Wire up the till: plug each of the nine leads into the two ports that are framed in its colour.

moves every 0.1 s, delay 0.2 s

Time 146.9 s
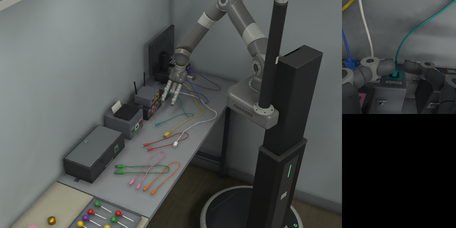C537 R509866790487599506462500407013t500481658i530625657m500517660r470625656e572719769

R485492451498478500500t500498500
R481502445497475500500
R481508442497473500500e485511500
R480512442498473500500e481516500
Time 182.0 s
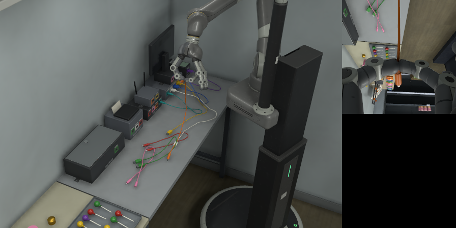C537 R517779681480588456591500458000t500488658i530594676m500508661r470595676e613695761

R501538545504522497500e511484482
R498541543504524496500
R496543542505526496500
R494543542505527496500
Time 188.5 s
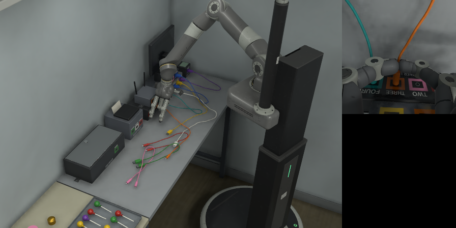C537 R492874761492600503459500409000t500488658i530604671m500508661r470605671e559729766

Ri500502499
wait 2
R486497507r500501499
R486496507
R488496506
R490497505
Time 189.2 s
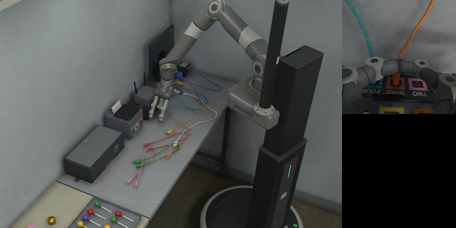C537 R492874761492600503459500409000t500488658i530607670m500508661r470607670e559729767

R495499503
R499500501i500501500
R501500500
R501501500
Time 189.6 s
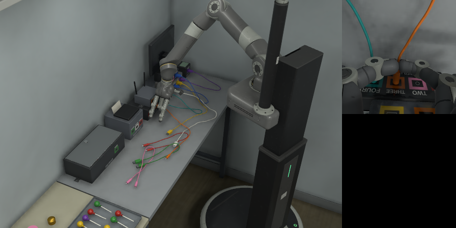C537 R492874761491600504460500409000t500488658i530607670m500508661r470608670e559728766

R501501500t500501498i500503498m500497497r500504498
Rt500498499i500511492m500503498r500511492
Rt500495500i500514489m500507499r500515489
Rt500495500i500513490m500507500r500512490
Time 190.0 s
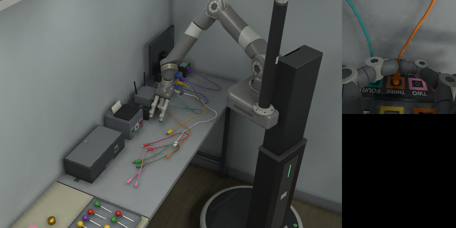C537 R492874761491599504460500408000t500488658i530609669m500508661r470609669e559728766

Rr500507494
hold
Rr500505496
hold
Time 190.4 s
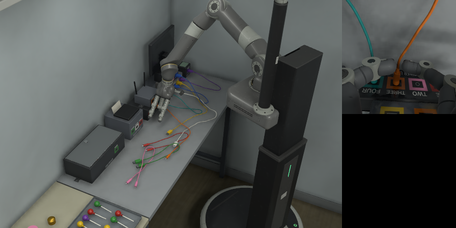C537 R492874761491599504460500408009t500483658i530624657m500515660r470622660e560728766

Rr500502498
hold
hold
hold
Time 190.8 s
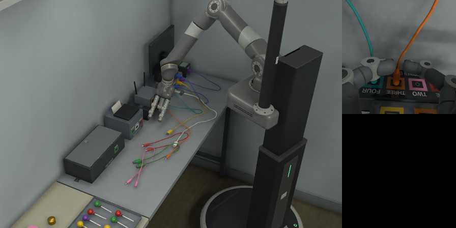C537 R492874761491599504460500408010t500482657i530625657m500515660r470625657e560728766

hold
R501497500
R502493499
R503487495500499500500
R504482489500497500500t500496501m500504500
R501481476500492500500t500493501m500507500
R497484463500487501500
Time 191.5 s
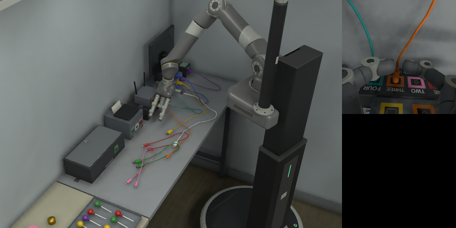C537 R493871760491599504460500408010t500482657i530625657m500515660r470625657e561725766

R492490451499482501500t500496500
R488496443499478500500e483500487
R486499438499476500500e478505485
R485500438499476500500e476506483
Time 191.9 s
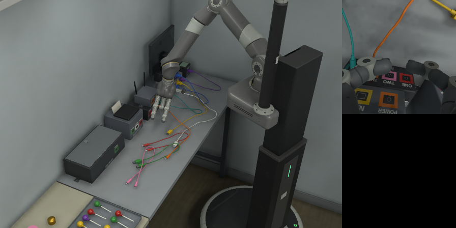C537 R492864745489599502478499402022t500476658i530625657m500522660r470625657e559719761

R485500437499476500500e476508482
R486500438499476500500
R485500438498476500500
R485500439498476500500
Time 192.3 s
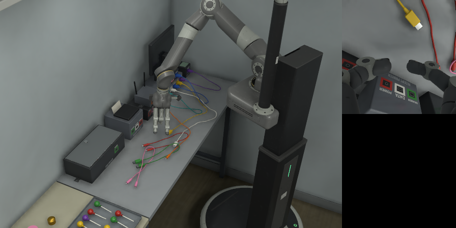C537 R485864717489599497515498401023t500476658i530625657m500522660r470625657e549721753

R485500438498476501500
R485500437499476501500
R485499438499476500500e475518473
R485500438499476500500e476521473
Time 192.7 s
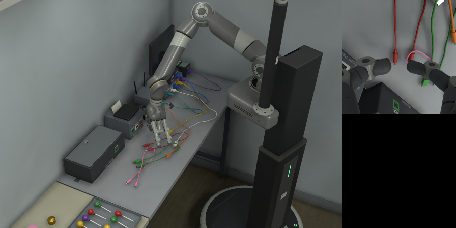C537 R478864690491599491550496414023t500476658i530625657m500522660r470625657e537726743

R485500439498477500500
R485500438498477500500
R485500438499476500500
R485501438499476500500
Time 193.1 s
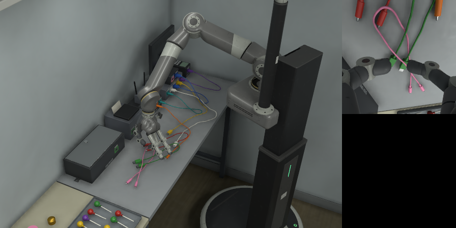C537 R472864662496599487578495437023t500476658i530625657m500522660r470625657e526735730

R486504445499478500500
R489508452499482500500
R492509466499487500500e492522472
R495508479500492501500e496516483
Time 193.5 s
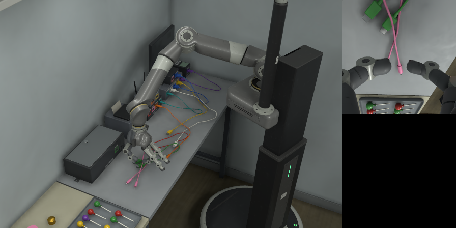C537 R465865636502599485595493469023t500476658i530625657m500522660r470625657e518745711

R497504492500496501500e498508492
hold
hold
R501500499
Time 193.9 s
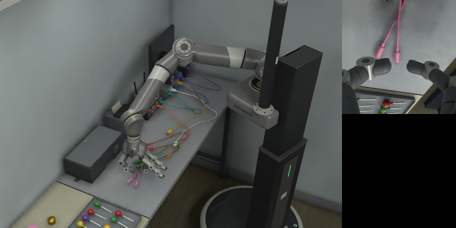C537 R462868625505599486598493483023t500476658i530625657m500522660r470625657e515752701

R501501500t500504500m500495500
R502507504503500502500t500503499i500499501m500497498r500499501
R503515510507500503500t500504500i500499500m500497500r500500499
R503521510507500503500t500501499m500498499r500499500
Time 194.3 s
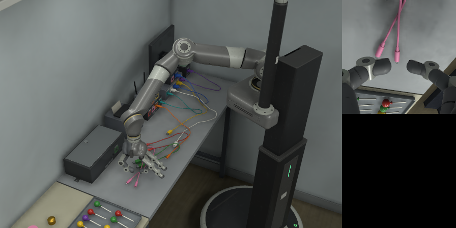C537 R463868625504599485598493483022t500476658i530625657m500521660r470625657e515752702

R502523508506500503500t500502499i500498502m500496498r500496504
R502521504504500502500t500499500i500504497m500499500r500501500
R501516501t500501500i500503497m500497500r500499501
R500511499t500500501i500504496m500501501r500501499
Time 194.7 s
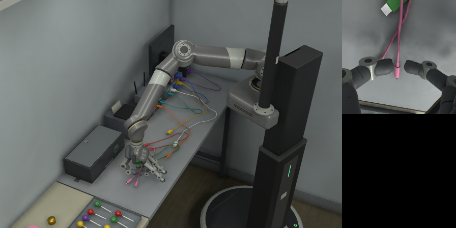C537 R464877629500600495598499482015t500480657i530620661m500517659r470623658e515753697

R499508498t500502499i500501499m500497499r500499501
R499504495t500501500i500503497m500501501r500502498
R499501493t500501501
R500501493
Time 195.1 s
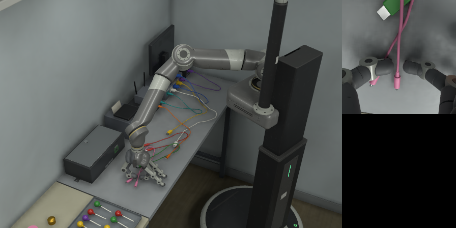C537 R464883629500600496598500482013t500480657i530620661m500516659r470623658e514756695

Ri500504496r500504496
R500501498i500505496
Rt500503501i500506494m500496500r500504497
Rt500504500i500505495m500495500
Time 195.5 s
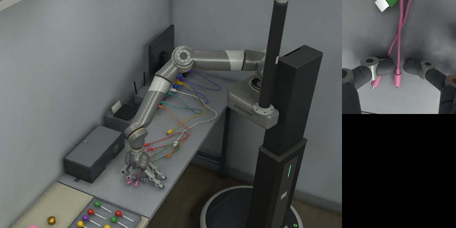C537 R463883627500600496598500482012t500481657i530619662m500517660r470621660e514757693

Rt500504500m500495500
Rt500504500m500495500
R501501500m500495500
Rt500503500m500495500
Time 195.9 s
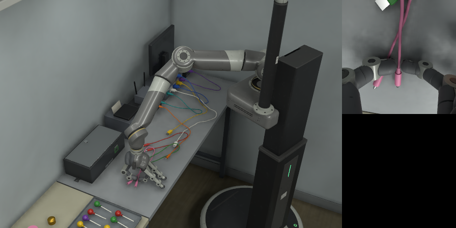C537 R463883627499600496598500482005t500484657i530620661m500512660r470624657e514757693

Rt500504500m500495500
Rt500499500m500494499
Rt500500499m500498499
Rt500503499i500503497m500495497r500498502
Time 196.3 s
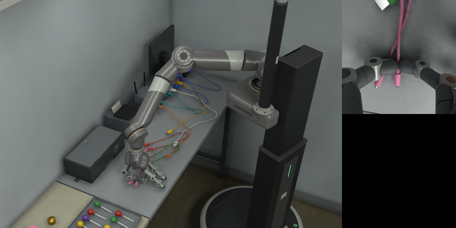C537 R463883626499600496598500482000t500487658i530620661m500508661r470625657e514757693

Rt500505498i500499500m500493496r500493506
Rt500506498i500495504m500492495
R500501501i500493505r500492506
R500496501i500492506m500492495r500492506
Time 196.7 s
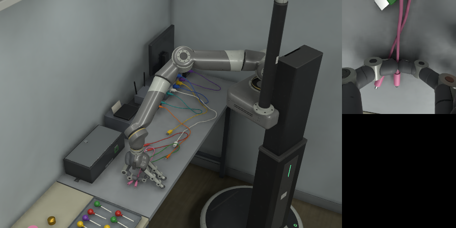C537 R463883626499600496598500482000t500486658i530619662m500507661r470623659e514757693

R499491501r500492506
R499488500i500495503r500492505
R500489500r500492505
R500492500i500502499r500492505
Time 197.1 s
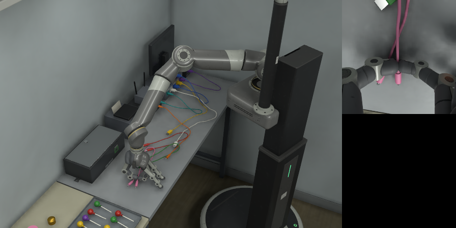C537 R463881627500600496598499482000t500487658i530609669m500507660r470613667e514756693

Rr500492505
Ri500504497r500493504
Rr500496502
Rm500493496r500498501
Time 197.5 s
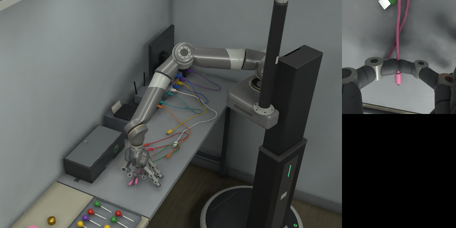C537 R463878627499600496598500482000t500488658i530605672m500507660r470603673e514753694

R500499501t500502499i500505497m500496498
R501494502498500501500i500509494r500502498
R502487504496501501500i500510493r500505497
R503476508493501501500r500506496e504486531
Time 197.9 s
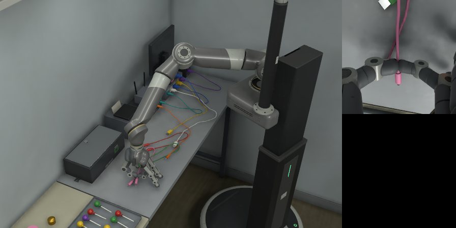C537 R463878627499600496598500482000t500487658i530603673m500507661r470599675e514753694

R503466511490502502500m500495497
R504457515488503502500t500503498
R505451515486503502500m500494496r500499501
R505450516487503502500t500504498i500503498m500493496r500496502
